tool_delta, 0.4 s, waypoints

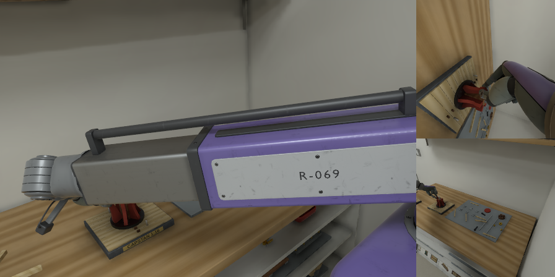R -283 403 626, 54 72 44, -69 7 72, 0, tips 16 43 121, 16 60 122, 7 33 70, -8 29 64, -17 31 56. Base. Camera 498, -3 37 93, 100 7 0

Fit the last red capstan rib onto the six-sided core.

R490494518492533507501t504529483i506469487m500500499r500499499l500500501 B500500500
